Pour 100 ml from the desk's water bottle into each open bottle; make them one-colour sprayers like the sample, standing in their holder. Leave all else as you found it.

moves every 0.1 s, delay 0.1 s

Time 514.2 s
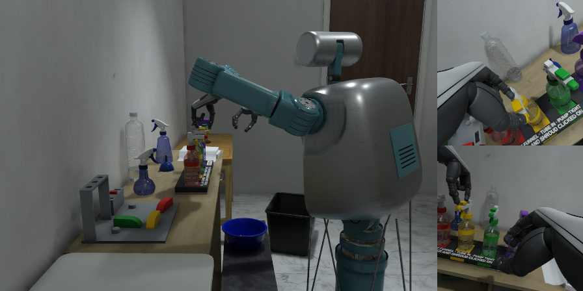C513 R524571663458577452409465524032t515524624i521570625m504571625e630578685 L485561623501598519600501491017t515477624i516433625m506457573e491511541

L511500499t500498500i499500500m500500501
Lt499504501i499494501
L500500500
hold
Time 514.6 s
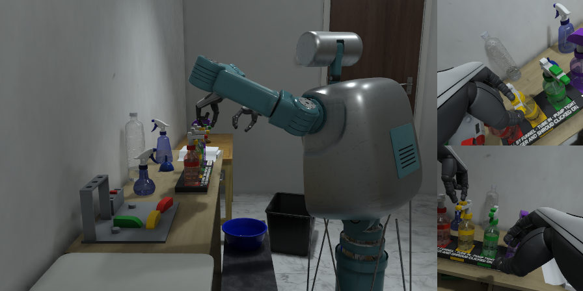C513 R524571663458577452409465524032t515524624i521570625m504571625e630578685 L488561623501598519600501491015t515475624i515433625m506457574e491510542

Lt500501500
hold
Li500499500
hold
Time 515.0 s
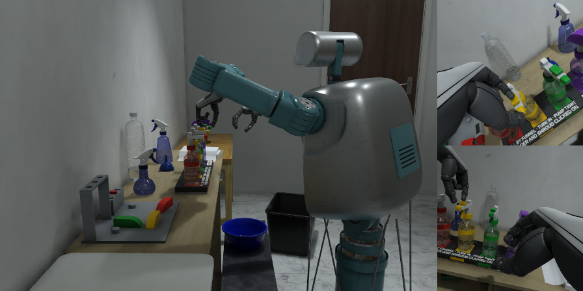C513 R524571663458577452409465524032t515524624i521570625m504571625e630578685 L488561623501598519600501491016t515476624i515431625m506457574e491510542

hold
hold
hold
hold
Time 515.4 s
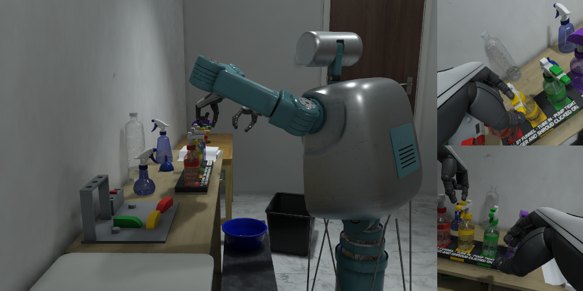C513 R524571663458577452409465524032t515524624i521570625m504571625e630578685 L488561623501598519600501491017t515476624i515431625m506457574e491510542

hold
hold
hold
hold
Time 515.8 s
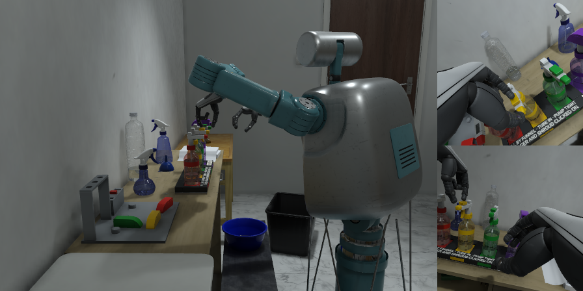C513 R524571663458577452409465524032t515524624i521570625m504571625e630578685 L488561623501598519600501491017t515476624i515431625m506457574e491510542

hold
L500503500
L500506500
L500509500
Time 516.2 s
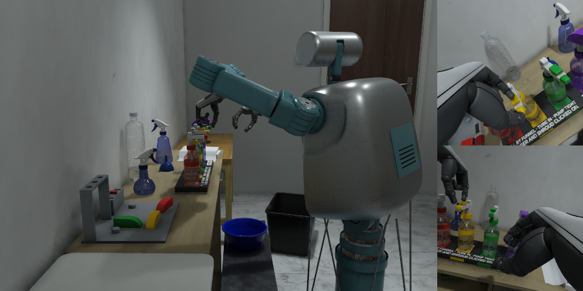C513 R524571663458577452409465524032t515524624i521570625m504571625e630578685 L488561623500598519600501491017t515476624i515431625m506457574e491510542

L500512500
L500514500
L500516500
Li499495502
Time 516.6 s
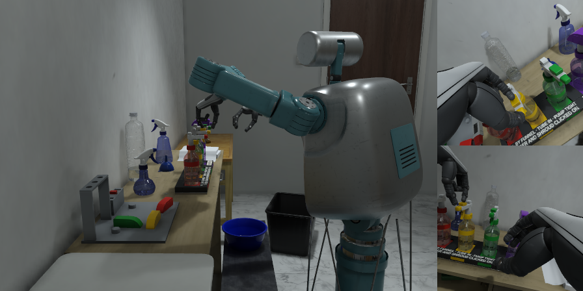C513 R524571663458577452409465524032t515524624i521570625m504571625e630578684 L488562623499598520600503491014t515476624i516436623m506457574e491511542

L500513500i498492503
L500508500i498489504
L500503500i498487504
L500499500i498488503
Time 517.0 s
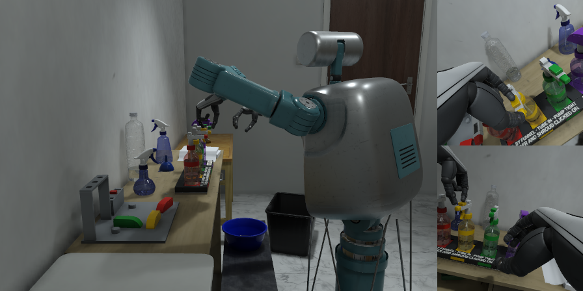C513 R524571663458577452409465524032t515524624i521570625m504571625e630578685 L488561623499598519600503491017t515476624i515431626m506457574e491511542

L500496500i499492501
L499496500e502496500
Li500501499e502496500
Li501505499
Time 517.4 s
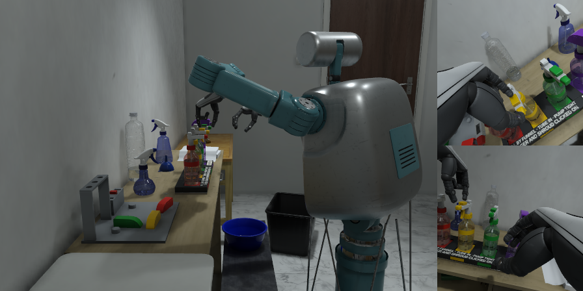C513 R524571663458577452409465524032t515524624i521570625m504571625e630578685 L488560623501598518600501491020t515476624i514425627m506457574e491510542

Li501506499
hold
hold
hold
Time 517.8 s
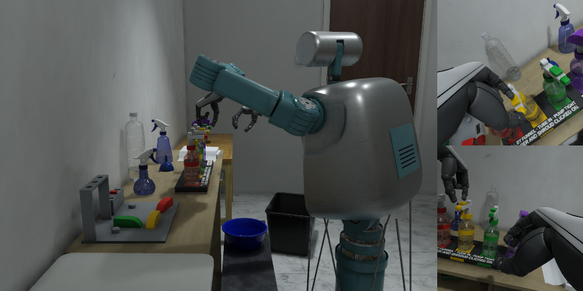C513 R524571663458577452409465524032t515524624i521570625m504571625e630578685 L488560623501598518600501491017t515476624i515430626m506457574e491510542

hold
hold
hold
hold
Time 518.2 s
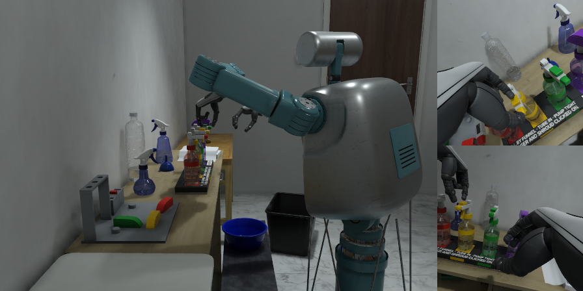C513 R524571663458577452409465524032t515524624i521570625m504571625e630578685 L488560623501598519600501491017t515476624i515430626m506457574e491510542

hold
hold
hold
hold
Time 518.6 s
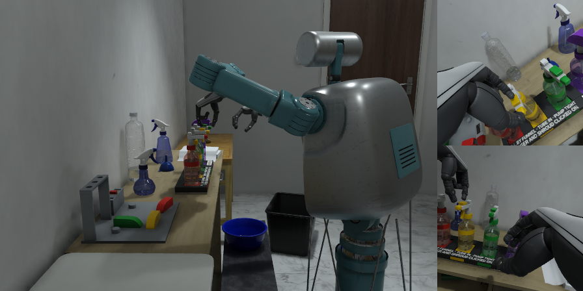C513 R524571663458577452409465524032t515524624i521570625m504571625e630578685 L488560623501598519600501491017t515476624i515430626m506457574e491510542

hold
hold
hold
hold
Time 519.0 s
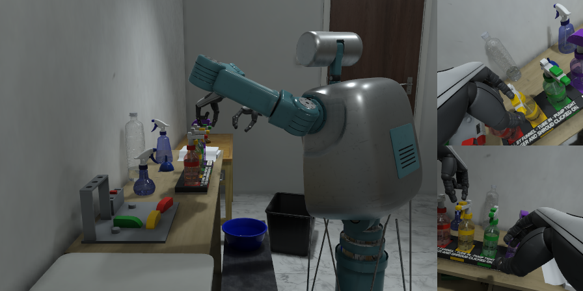C513 R524571663458577452409465524032t515524624i521570625m504571625e630578685 L488560623501598519600501491017t515476624i515430626m506457574e491510542

hold
hold
hold
hold
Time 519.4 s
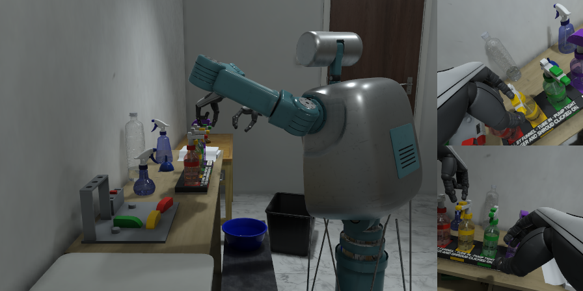C513 R524571663458577452409465524032t515524624i521570625m504571625e630578685 L488560623501598519600501491017t515476624i515430626m506457574e491510542

hold
hold
hold
hold
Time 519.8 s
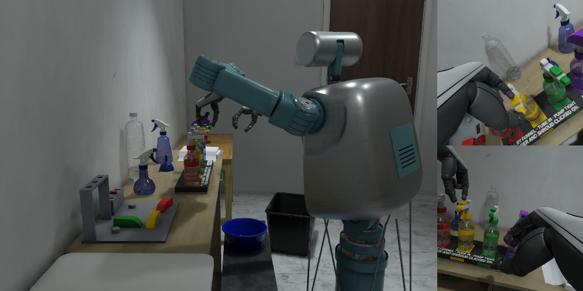C513 R524571663458577452409465524032t515524624i521570625m504571625e630578685 L488560623501598518600501491017t515476624i515430626m506457574e491510542

hold
hold
hold
hold
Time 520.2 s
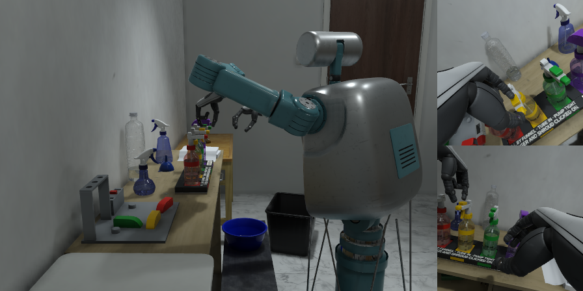C513 R524571663458577452409465524032t515524624i521570625m504571625e630578685 L488560623501598518600501491017t515476624i515430626m506457574e491510542

hold
hold
hold
hold
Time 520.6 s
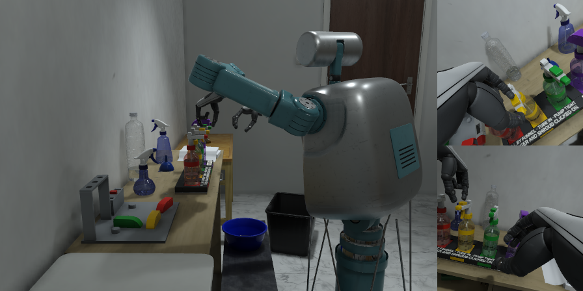C513 R524571663458577452409465524032t515524624i521570625m504571625e630578685 L488560623501598518600501491017t515476624i515430626m506457574e491510542

hold
hold
hold
hold
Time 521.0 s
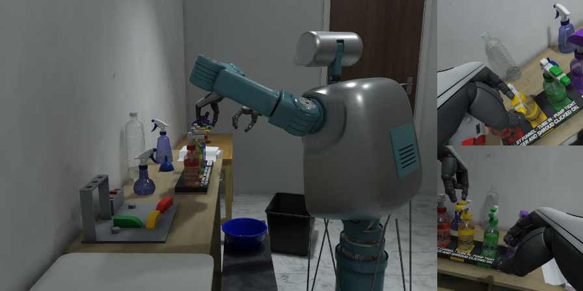C513 R524571663458577452409465524032t515524624i521570625m504571625e630578685 L488560623501598518600501491017t515476624i515430626m506457574e491510542

hold
hold
hold
hold
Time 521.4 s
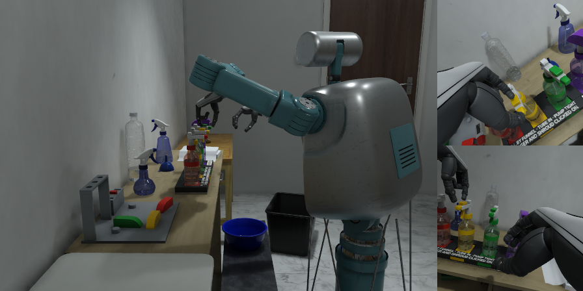C513 R524571663458577452409465524032t515524624i521570625m504571625e630578685 L488560623501598518600501491017t515476624i515430626m506457574e491510542

hold
hold
hold
hold
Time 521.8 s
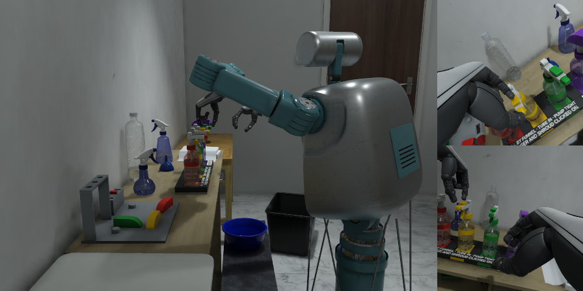C513 R524571663458577452409465524032t515524624i521570625m504571625e630578685 L488560623501598518600501491017t515476624i515430626m506457574e491510542

L499489499
L494480497500500499500t500503500i500498500
L477478487500500498500
L459485476499500496500
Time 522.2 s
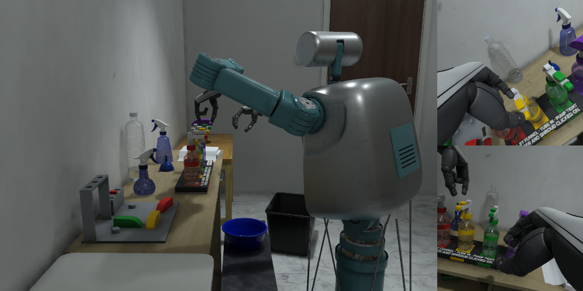C513 R524571663458577452409465524032t515524624i521570625m504571625e630578685 L484554621502598518600500491020t515478624i515429626m506457574e491509538

L447494467499500496500e494511461
L446503463
L448510461499499500500
L449517460498499500500
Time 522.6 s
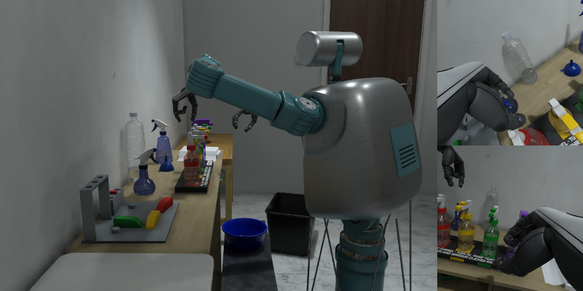C513 R524571663458577452409465524032t515524624i521570625m504571625e630578684 L463554606506598517600496491021t515479624i515428626m506457574e489516522

L450522460497499501500
L452524459497499502500e501519472
L454526459497499502500e502516476
L456527459497498502500
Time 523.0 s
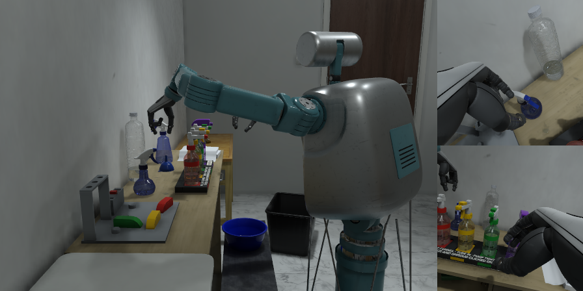C513 R524571663458577452409465524032t515524624i521570625m504571625e630578685 L443564588505599513600496493021t515479624i515428626m506457574e490524510

L458529458496498502500
L459531457496499502500
L460531457496499502500
L462531456495499502500
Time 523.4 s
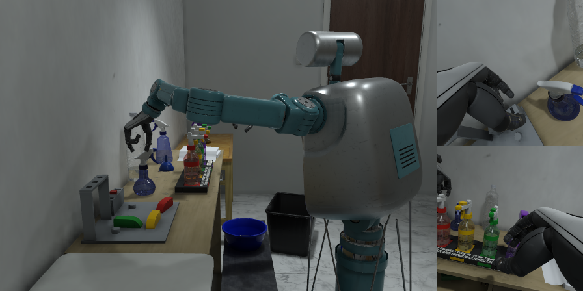C513 R524571663458577452409465524032t515524624i521570625m504571625e630578685 L426577569503600508600498495021t515479624i515428626m506457574e491531503

L465531457495499502500
L469529460496499502500e501508494
L476522469496499502500e502504496
L485514479e501502498
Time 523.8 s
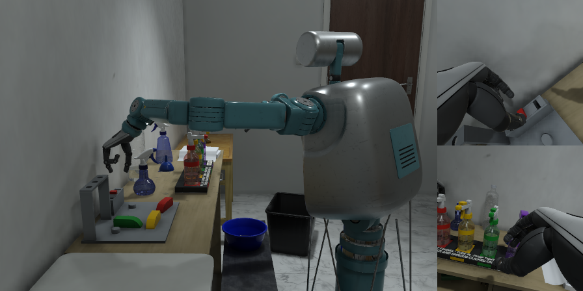C513 R524571663458577452409465524032t515524624i521570625m504571625e630578685 L413588552501600501600499496021t515479624i515428626m506457574e492535500

L493507490499500501500
hold
hold
hold
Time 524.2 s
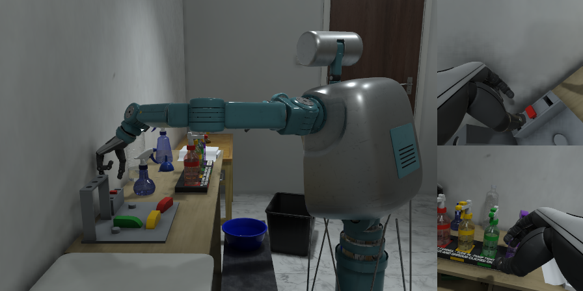C513 R524571663458577452409465524032t515524624i521570625m504571625e630578684 L412590549500600500600500496021t515479624i515428626m506457574e492536500

hold
L500500500
hold
hold
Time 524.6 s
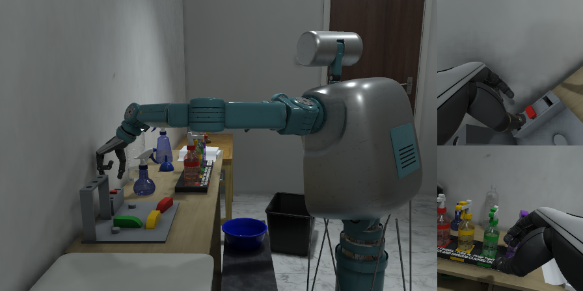C513 R524571663458577452409465524032t515524624i521570625m504571625e630578684 L412590549500600500600500496021t515479624i515428626m506457574e492536500

hold
hold
hold
hold
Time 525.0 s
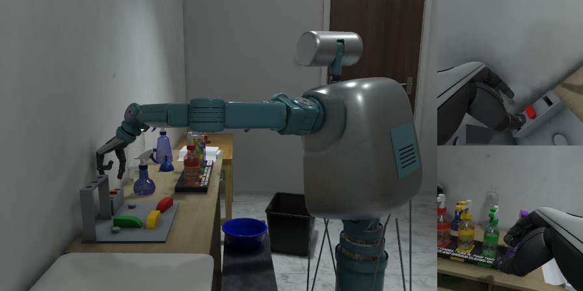C513 R524571663458577452409465524032t515524624i521570625m504571625e630578684 L412590549500600500600500496021t515479624i515428626m506457574e492536500

hold
L500507501
L500514501
L501519501
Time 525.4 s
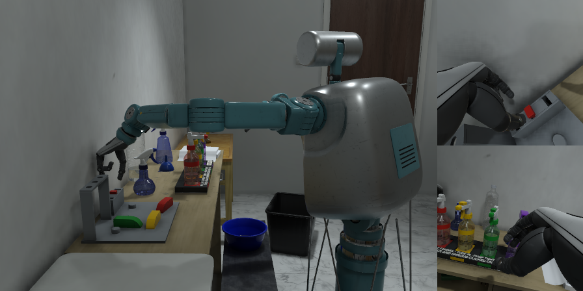C513 R524571663458577452409465524032t515524624i521570625m504571625e630578684 L412593550500600500600500496021t515479624i515428626m506457574e492536501

L501520501499500500500
L500518501
L500514500
L500511499
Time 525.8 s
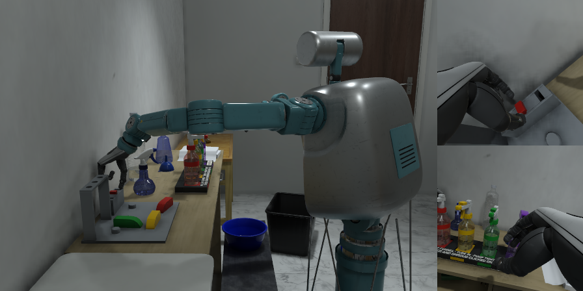C513 R524571663458577452409465524032t515524624i521570625m504571625e630578684 L412600550500600499600500496021t515479624i515428626m506457574e491538502

L500509500
hold
L500502500
hold
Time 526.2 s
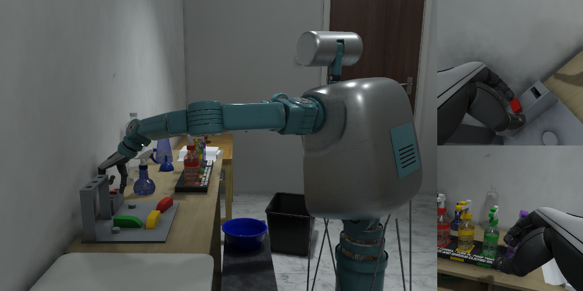C513 R524571663458577452409465524032t515524624i521570625m504571625e630578684 L412603550500600499600500496021t515479624i515428626m506457574e491538502

Lt501495500i500506500
hold
Lt500495500i500506500
Lt500496500i500507500
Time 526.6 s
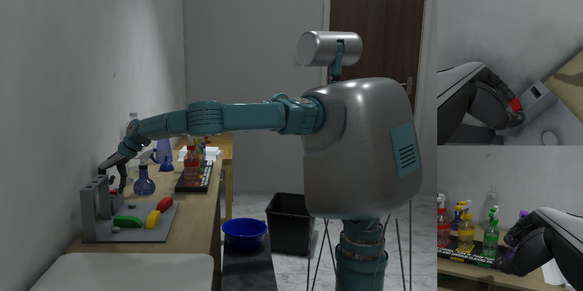C513 R524571663458577452409465524032t515524624i521570625m504571625e630578684 L412603550500600499600500496014t515474624i515434626m506457574e491538502

Lt500496500i500506500
Lt500496500i500507499
Lt500499500i500503499
Lt500494498i501508497m500500499
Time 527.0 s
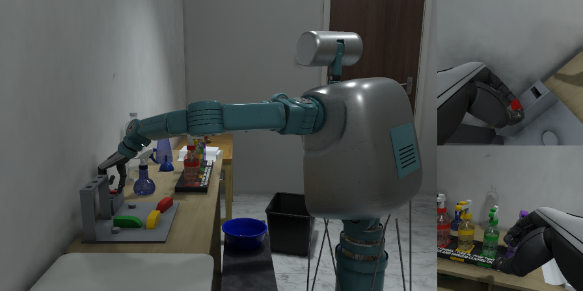C513 R524571663458577452409465524032t515524624i521570625m504571625e630578684 L412603550500600499600500496010t515472625i515438626m506457574e491538502

Lt501488497i502513496m500500497
Lt502484495i503515495
Lm500500497
Lt501484495i502515495m500500497
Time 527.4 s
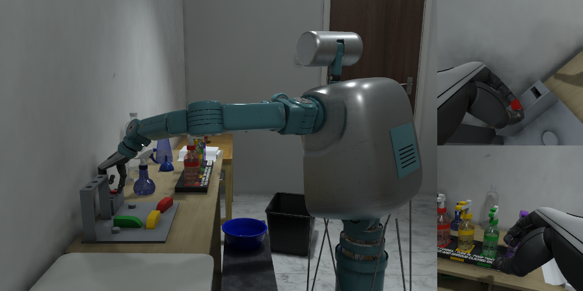C513 R524571663458577452409465524032t515524624i521570625m504571625e630578684 L412603550500600499600500496008t515471624i516440625m507456571e491538502

Lm500500497
Lm500500497
hold
Lm500500497
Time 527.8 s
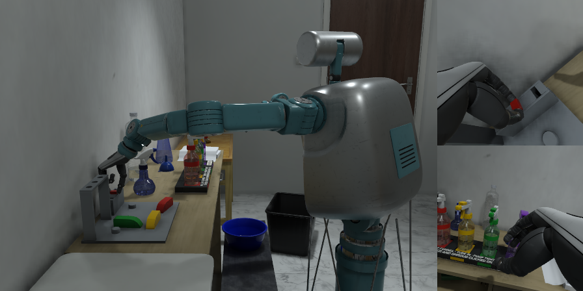C513 R524571663458577452409465524032t515524624i521570625m504571625e630578684 L412603550500600499600500496008t515471624i515439626m507456568e491538502

hold
hold
Lt502485496m500500497
hold
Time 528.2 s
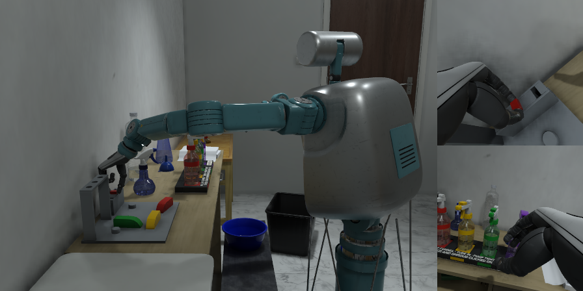C513 R524571663458577452409465524032t515524624i521570625m504571625e630578684 L412603550500600499600500496008t515471624i515439626m507456565e491538502

hold
Lm500499499
hold
hold
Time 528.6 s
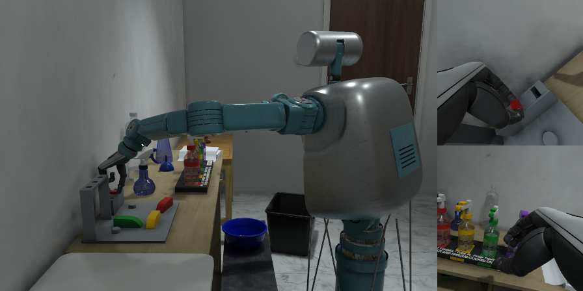C513 R524571663458577452409465524032t515524624i521570625m504571625e630578684 L412603550500600499600500496008t515471624i515440626m507455563e491538502

hold
hold
L500492500
L500483500
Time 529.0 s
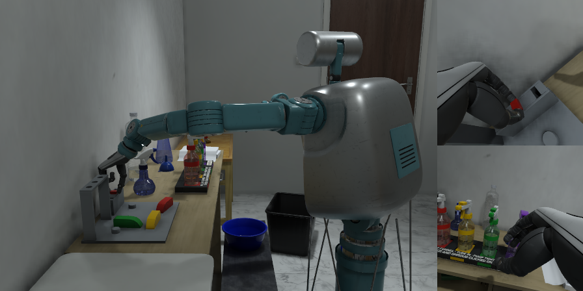C513 R524571663458577452409465524032t515524624i521570625m504571625e630578684 L412602550500600499600500496008t515471624i515440626m507455563e491538502

L500477500
L500476500
L500475500
L501474501
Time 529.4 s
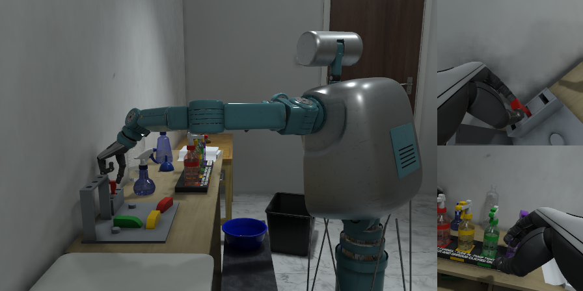C513 R524571663458577452409465524032t515524624i521570625m504571625e630578684 L412592550500600500600500496008t515471624i515440626m507455563e492536500

L502469504
L505463510501500499500e500488502
L512459522503501498500e498485507
L519458534504501498500e498483513
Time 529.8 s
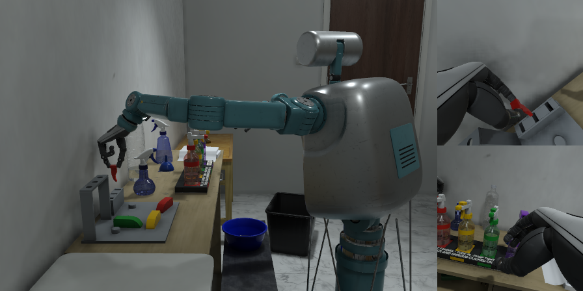C513 R524571663458577452409465524032t515524624i521570625m504571625e630577684 L414577554501600502600499495008t515471624i515440626m507455563e492532502

L525462542504501497500e498483514
L530465545504502497500e497482517
L535467545504502497500
L538469543503501497500
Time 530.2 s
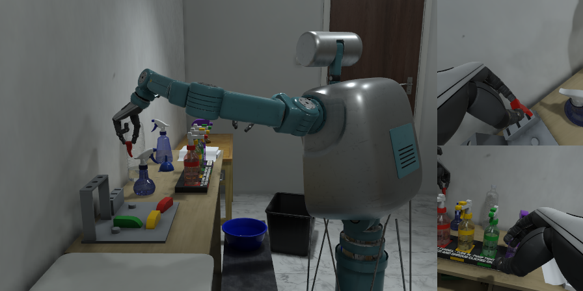C513 R524571663458577452409465524032t515524624i521570625m504571625e630578685 L426562573504600508600496493008t515471624i515440626m507455563e490525508

L541472541502501497500
L545473538501501497500
L549475534e502481517
L553477531499500499500e504478517
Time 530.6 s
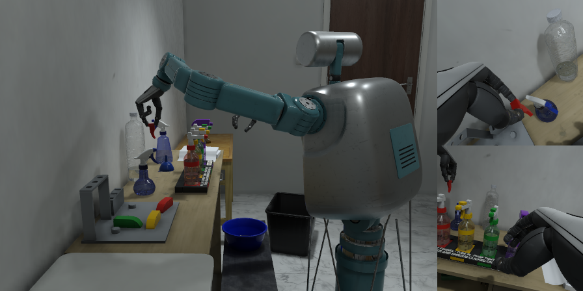C513 R524571663458577452409465524032t515524624i521570625m504571625e630578685 L444550590507599510599493492008t515471624i515440626m507455563e490518516

L557482525497499500500e505478517
L560487520496499501500e506479518
L559496513495498503500e506482516
L554504507495497505500e506484516
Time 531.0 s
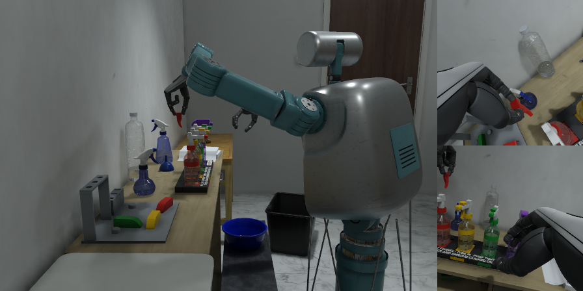C513 R524571663458577452409465524032t515524624i521570625m504571625e630578685 L468545599505600504600496494008t515471624i515440626m507455563e492509523

L540511501496497504500
L524514499497498503500
L510511499
hold
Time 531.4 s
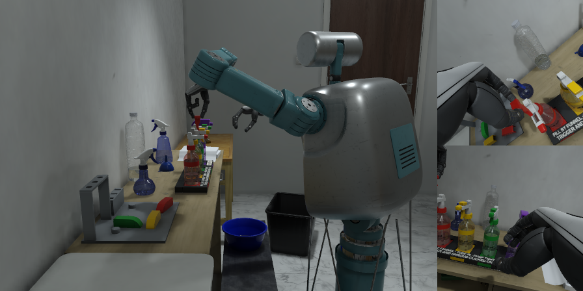C513 R524571663458577452409465524032t515524624i521570625m504571625e630578685 L480549599499600500600501497008t515471624i515440626m507455563e493507526

hold
hold
hold
hold
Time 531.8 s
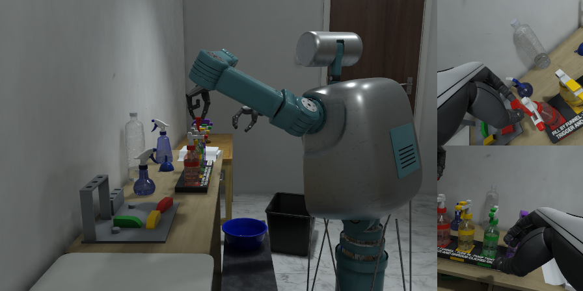C513 R524571663458577452409465524032t515524624i521570625m504571625e630578685 L480549599500600500600500497008t515471624i515440626m507455563e493507526

hold
hold
hold
L503502500500500501500
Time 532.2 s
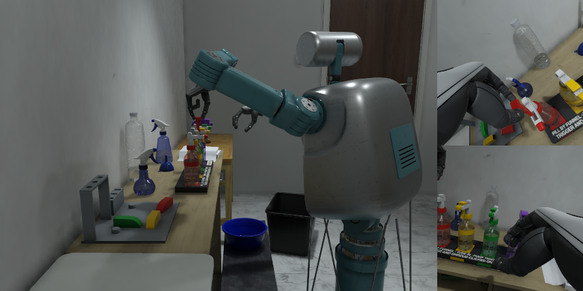C513 R524571663458577452409465524032t515524624i521570625m504571625e630578685 L480549599500600500600500497008t515471624i515440626m507455563e493507526

L505506500501501502500
L504512500501501502500
L501517500
L500520500
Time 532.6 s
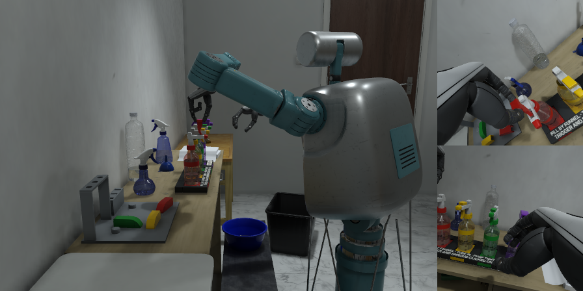C513 R524571663458577452409465524032t515524624i521570625m504571625e630578685 L481554599497600501600503496008t515471624i515440626m507455563e492508526

L500521500
L500518500
L500515500
L499511500
